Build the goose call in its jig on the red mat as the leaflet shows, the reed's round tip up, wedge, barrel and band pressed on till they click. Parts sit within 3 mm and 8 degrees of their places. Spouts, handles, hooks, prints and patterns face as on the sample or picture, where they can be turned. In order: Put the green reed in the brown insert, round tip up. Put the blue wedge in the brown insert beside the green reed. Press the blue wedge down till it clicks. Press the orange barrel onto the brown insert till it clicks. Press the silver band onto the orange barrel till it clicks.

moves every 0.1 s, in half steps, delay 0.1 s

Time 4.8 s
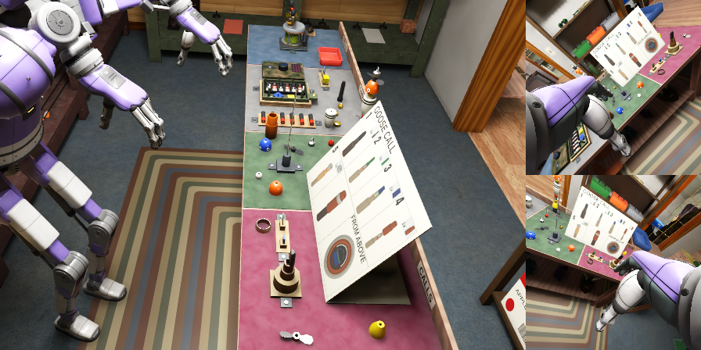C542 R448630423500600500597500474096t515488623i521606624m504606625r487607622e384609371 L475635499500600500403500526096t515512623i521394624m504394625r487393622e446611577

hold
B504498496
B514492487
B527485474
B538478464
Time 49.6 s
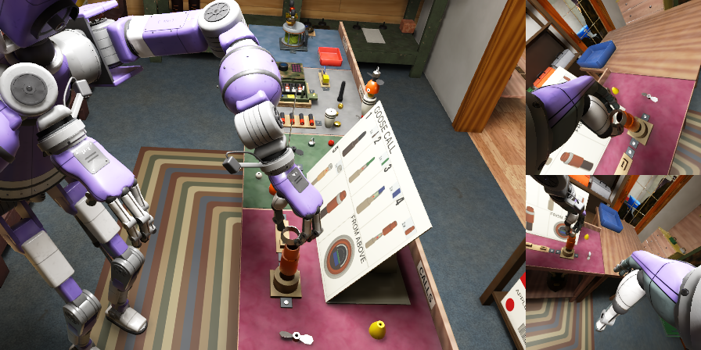C542 R455630368500600500587500451096t515488623i521606624m504606625r487607622e380609334 L528660387500600500418500557030t515478624i525434626m507433625r490457555e490599474

L500500500
hold
hold
L504502497498500502500
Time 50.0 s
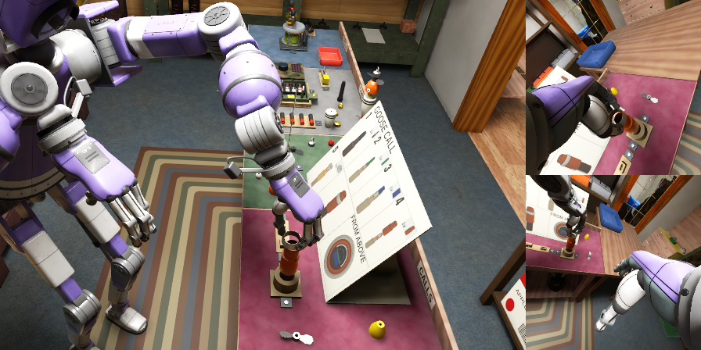C542 R455630369500600500587500451096t515488623i521606624m504606625r487607622e380609334 L529660386500600500418500557030t515478624i525434626m507433625r490457555e490600473

L506506497499500504500
L504512497
L500516498
L500520500
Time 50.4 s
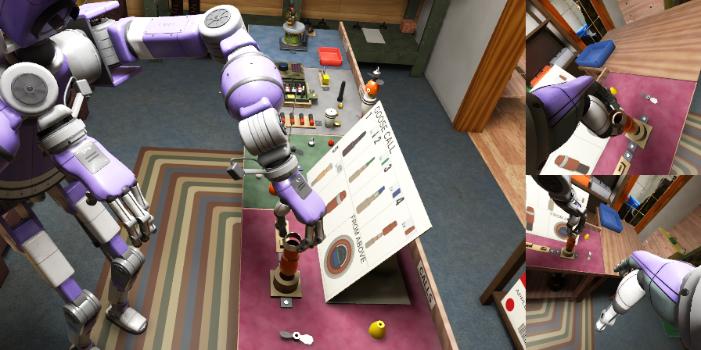C542 R455630369500600500587500451096t515488623i521606624m504606625r487607622e380609334 L529662386498600499418499557030t515478624i525434626m507433625r490457555e490601472

L500522500
L500522500t503484497
L500522500
L500518500
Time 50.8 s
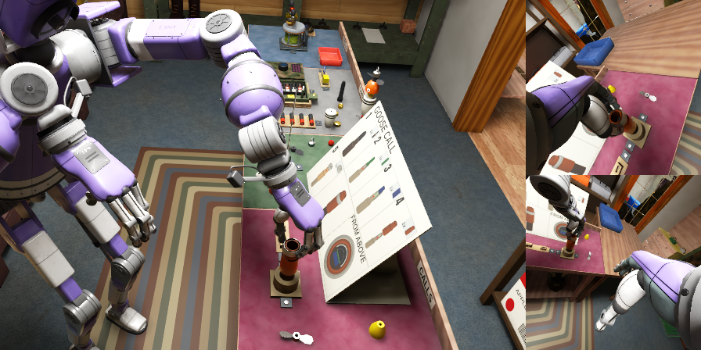C542 R455630369500600500587500451096t515488623i521606624m504606625r487607622e380609334 L529667386498600499418499557030t515478624i525433626m507433625r490457555e490604472

L500512500
hold
hold
hold
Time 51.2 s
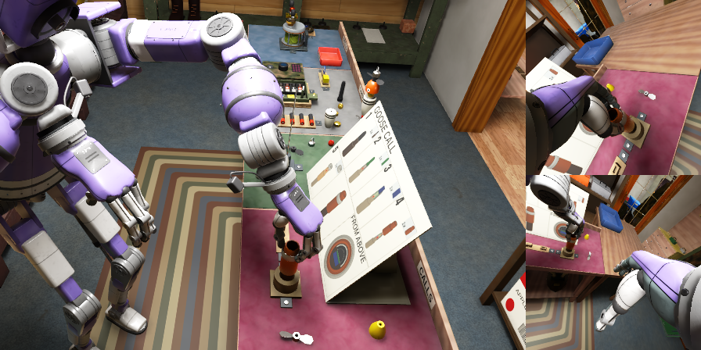C542 R455630369500600500587500451096t515488623i521606624m504606625r487607622e380609334 L529669386498600499418499557030t516478624i525433626m507433625r490457555e491605472

L500508500t503475492i497514495m499510496r500500501e498496498
L500516500t504462485i496521492m499517493
L500520500t505460484i496522492m499517493
L500526502t505459483i497523492m499518492
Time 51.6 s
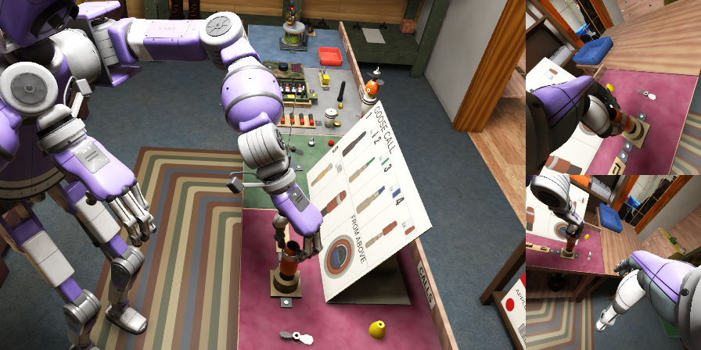C542 R455630369500600500587500451096t515488623i521606624m504606625r487607622e380609334 L529669386499600498418500557028t516477624i524434626m506433625r490457556e490604472

L500534502t505460483m499519492
L500540502t504460483r500500499
L500546502
L500550502
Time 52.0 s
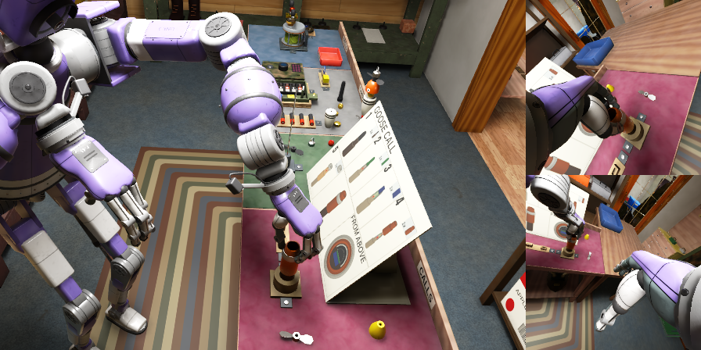C542 R454630369500600500587500451096t515488623i521606624m504606625r487607622e380609334 L530670385499600497418501557028t515477624i524434626m505433624r490457556e491605472

L498550502
hold
L500520502
hold
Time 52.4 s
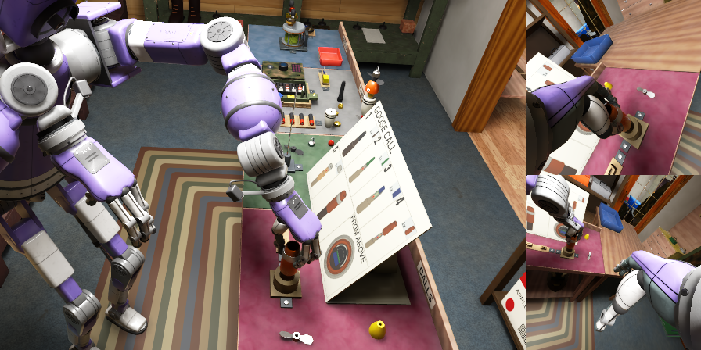C542 R455630369500600500587500451096t515488623i521606624m504606625r487607622e380609334 L530674385499600498418500557026t515476624i525436625m504434624r490457555e491607471

hold
L500514502t502479494i498511497m501509497
L498508502t500499500i500501500m500501500
L498502502t500501500i500499500m500499500
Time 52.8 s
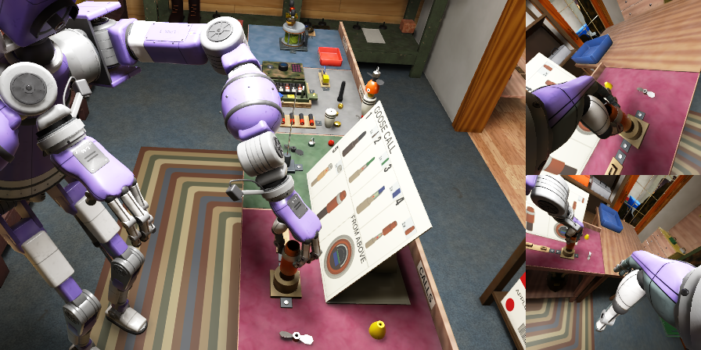C542 R455630369500600500587500451096t515488623i521606624m504606625r487607622e380609334 L530674386499600498418500557027t515477624i525435625m505434624r490457555e491607471

L500496502t500501500i500498500m500498500
L500484500t500501500i500498500m500498500
L500470500t500502500i500498500m500498500
L500464500t500505500i499491500m500493501r500501504
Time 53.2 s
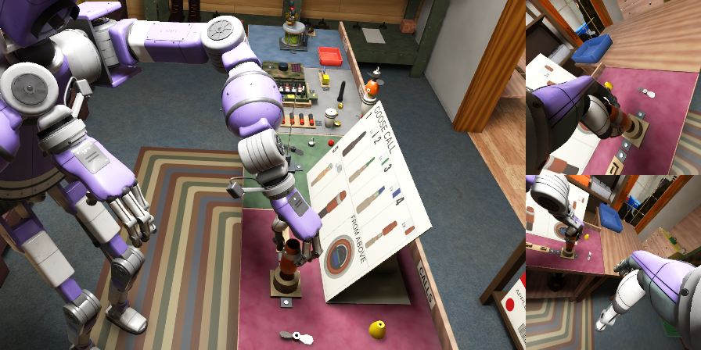C542 R455630369500600500587500451096t515488623i521606624m504606625r487607622e380609334 L529671386498600499418499557033t515480624i526433626m505431624r490457555e491606472

L500468500i499492500m501491501r500501505
L500484500t500501500i499495500m501494501r500501505e496486501
L500494500t500499500i499499500m501499500r500501506
Lt500498500m501502500r500501505
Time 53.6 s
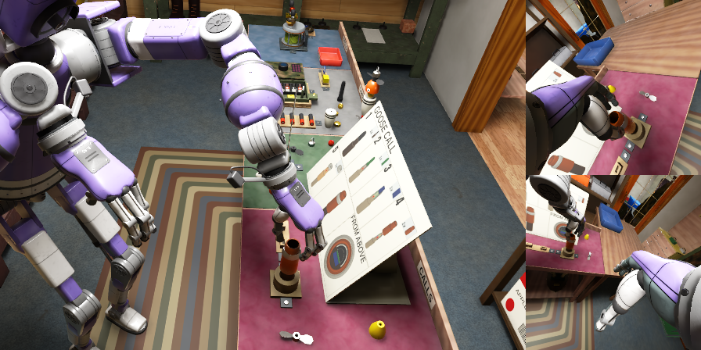C542 R455630369500600500587500451096t515488623i521606624m504606625r487607622e380609334 L529666386499600499418499557044t515483624i524425626m505424625r490459562e490602472

Lr500501504
hold
hold
Lt500498500i500503500m500502500r500500501
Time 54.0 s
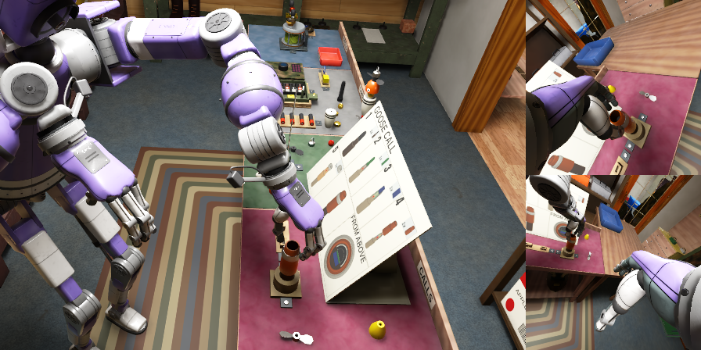C542 R455630369500600500587500451096t515488623i521606624m504606625r487607622e380609334 L529666386498600499418499557041t515482624i524425626m506425625r490460565e490602472

Lt500496500i500506500m500505500
Lt500496500i500506500
Lt500496500i500506500m500505500
Lt500496500i500506500m500505500
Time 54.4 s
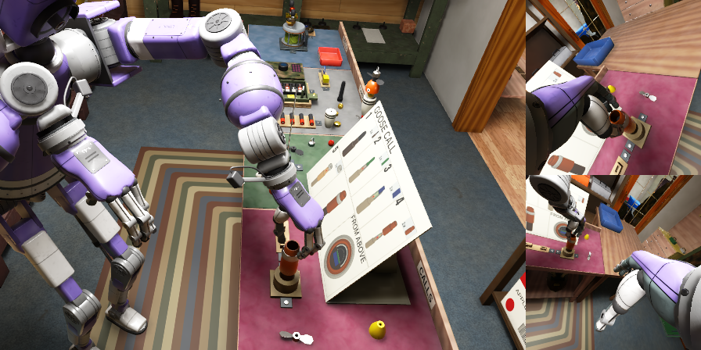C542 R455630369500600500587500451096t515488623i521606624m504606625r487607622e380609334 L529666386498600499418499557032t515478624i524431626m506431625r490460566e490602472

Lt500496500i500506500m500505500
Lt500496500i500506500m500505500
Lt500499500i500502499m500505500
Lt500501500m500505500
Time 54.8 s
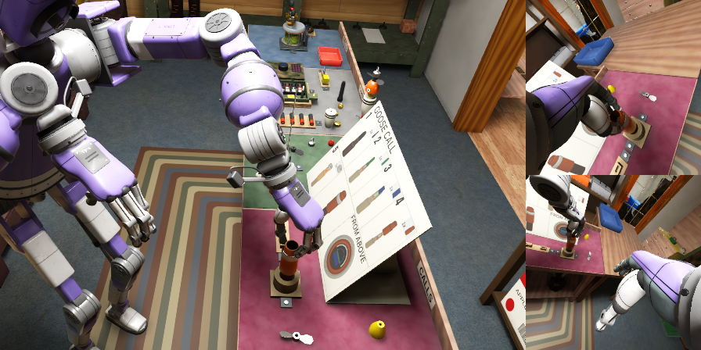C542 R455630369500600500587500451096t515488623i521606624m504606625r487607622e380609334 L529666386498600499418499557024t515476625i524437626m506436626r490460566e490602472

Lt501493499i499505499m500502499r500500499
Lt501485497i499508499m500504498r500500497
Lt501484496i499508498
Li499509498m500506498r500500497
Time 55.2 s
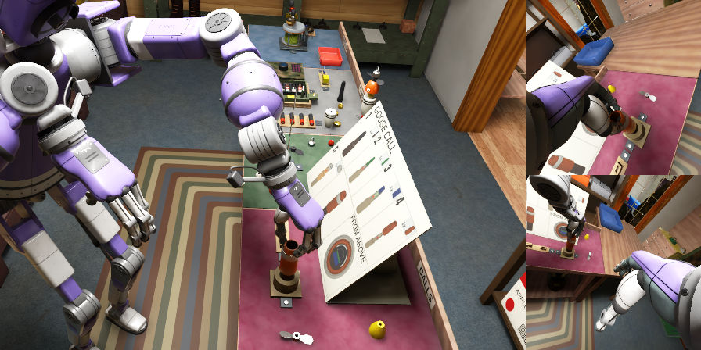C542 R455630369500600500587500451096t515488623i521606624m504606625r487607622e380609334 L529666386498600499418499557022t515474624i524438626m506437625r490460564e490602472

Lt501485496i498509497r500500497
hold
Li498510497m500507497r500500497
L500502500t502485496r500500497
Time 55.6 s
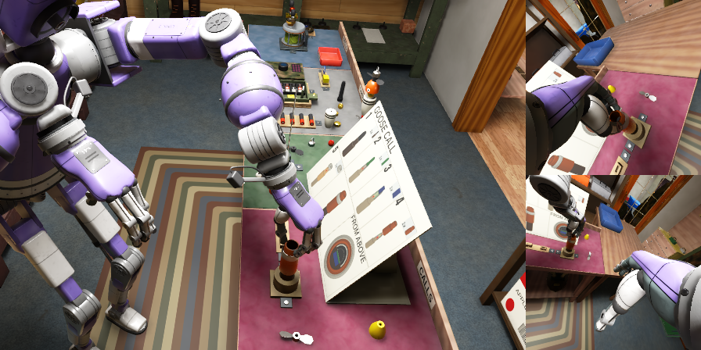C542 R455630369500600500587500451096t515488623i521606624m504606625r487607622e380609334 L529666386498600499418499557022t514474624i524438626m506437625r490460561e490602472

L500506500t502484496
L500512500r500499497
L500518500t502482495i498511496m499507497
L500526500t503480495m499508497
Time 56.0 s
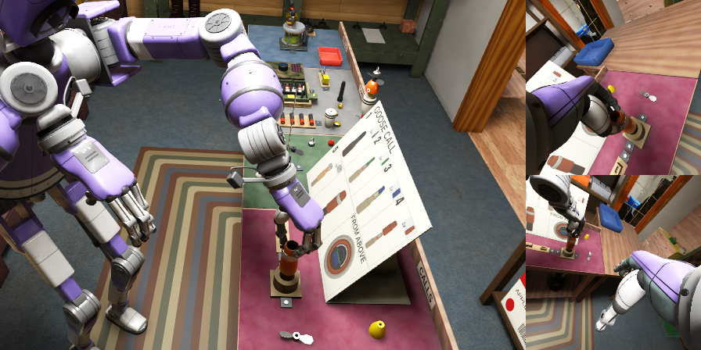C542 R455630369500600500587500451096t515488623i521606624m504606625r487607622e380609334 L529666386499600498418500557022t514474624i525438626m506437625r490459557e490603472

L500532500r500499499
L500538502t502480495m500508497
L500544502r500498499
L498548502
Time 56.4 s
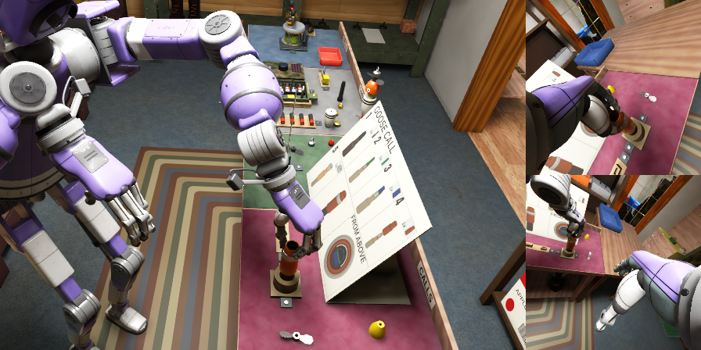C542 R454630369500600500587500451096t515488623i521606624m504606625r487607622e380609334 L530668385500600498418501557021t514475624i524440625m506438623r490457556e490604472

hold
hold
L498548502
L498552502
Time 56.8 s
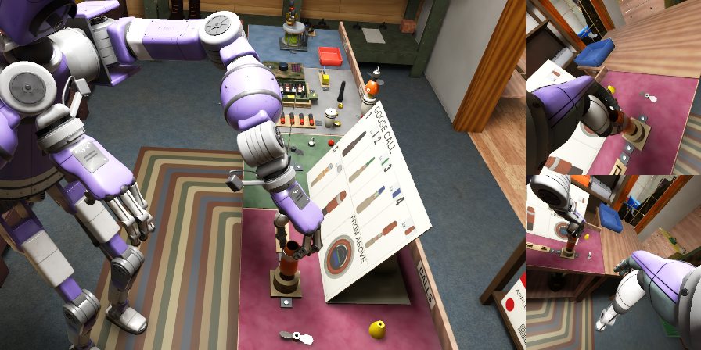C542 R454630369500600500587500451096t515488623i521606624m504606625r487607622e380609334 L530668385500600497418502557021t514476624i524440625m506439622r490456555e490604472

hold
hold
L497536505t502483496i498507498m500505500
L497522505t501494499i499502499m500502500
L498510502t500501500i500499500m500500499
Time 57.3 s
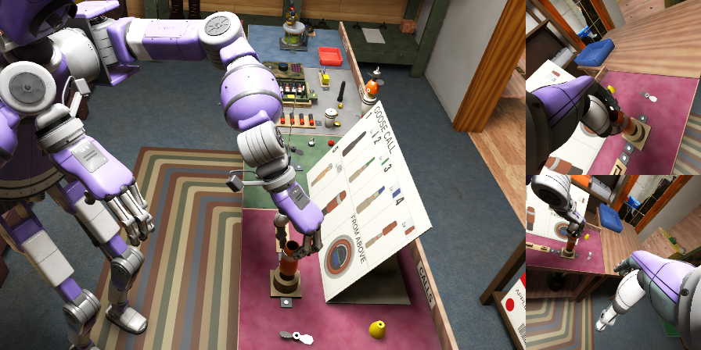C542 R454630369500600500587500451096t515488623i521606624m504606625r487607622e380609334 L530668385500600498418501557022t514476624i524440625m506439622r490456555e490604472

L498500502t500502500m500499500
L498496502t500502500i500499500m500498500
L498490500t500502500i500498500m500497501e498490500
L500474500t500505500i500492500m500493501r500501502e496480501
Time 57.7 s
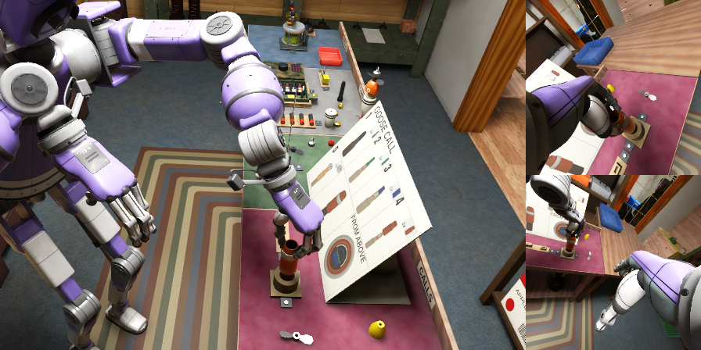C542 R455630369500600500587500451096t515488623i521606624m504606625r487607622e380609334 L529667386498600499418499557026t514479625i524439625m506437622r490456555e490604472

L498456500t500509500i500484500m500486502r500501505
L482438501t501513500i500480501m500482503r500501505
L462434502t501514500i499480501m500481502r500501505
L436446503t501509500r500501505
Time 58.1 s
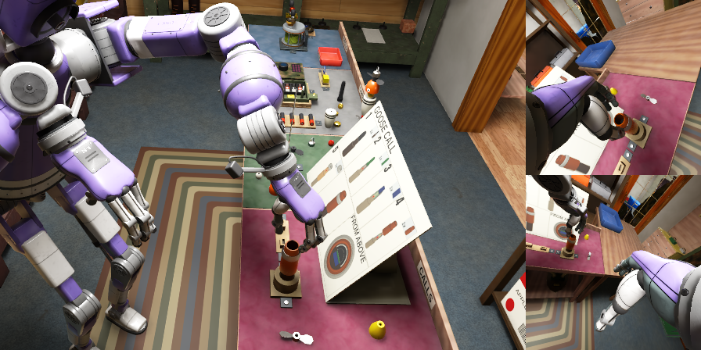C542 R455630369500600500587500451096t515488623i521606624m504606625r487607622e380609334 L527656386499600499418499557054t515489625i524420626m506420625r490458560e489596474

L419468503r500501504e486456514
L427480502r500501503e487464508
L448488503r500501502e490476502
L474494500
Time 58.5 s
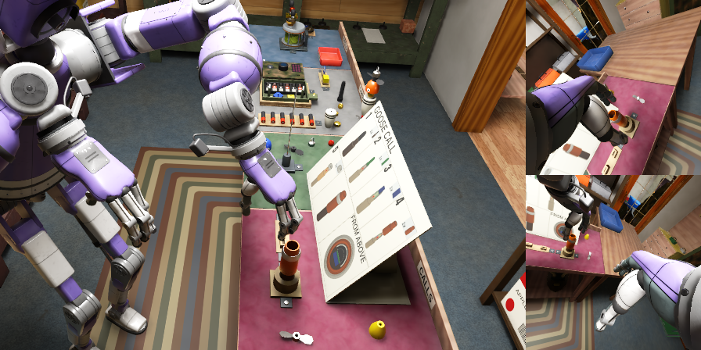C542 R455630369500600500587500451096t515488623i521606624m504606625r487607622e380609334 L512649387499600499418500557070t515496625i523411626m506411625r490459565e486589476

hold
hold
L500502500
hold
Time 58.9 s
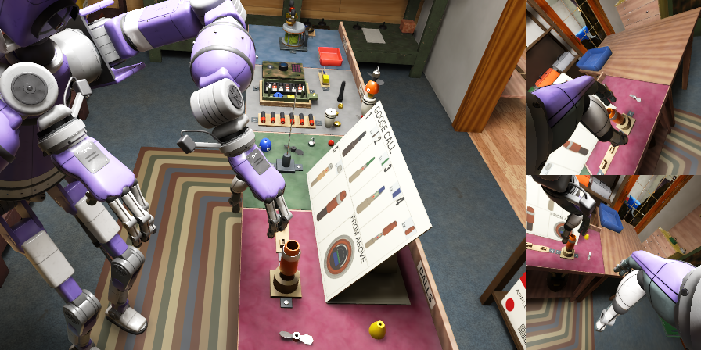C542 R455630369500600500587500451096t515488623i521606624m504606625r487607622e380609334 L510649387499600499418499557070t515496625i523411626m506411625r490460566e486588476

hold
hold
hold
L500500500
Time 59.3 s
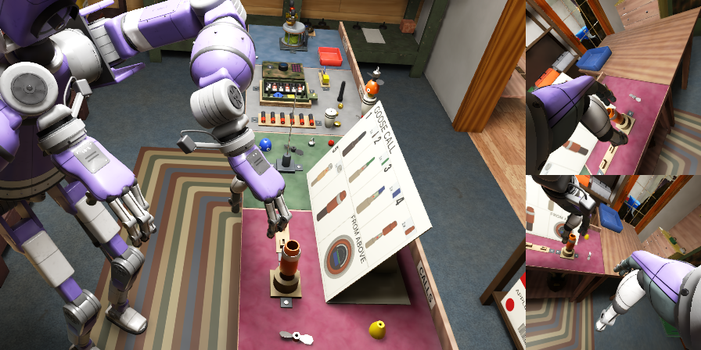C542 R455630369500600500587500451096t515488623i521606624m504606625r487607622e380609334 L509649387498600499418499557070t515496625i523411626m506411625r490460566e486588476

hold
hold
hold
hold
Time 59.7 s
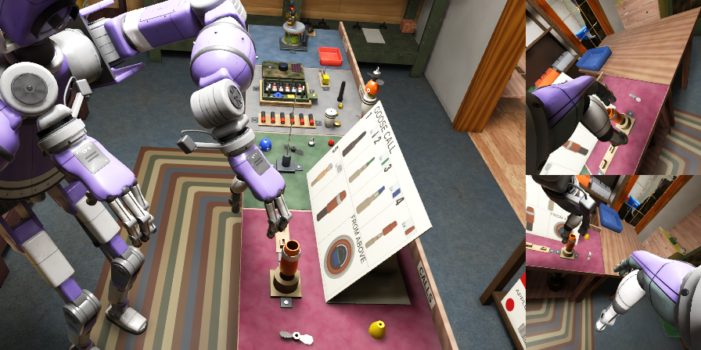C542 R455630369500600500587500451096t515488623i521606624m504606625r487607622e380609334 L509649387498600499418499557070t515496625i523411626m506411625r490460566e486588476

done
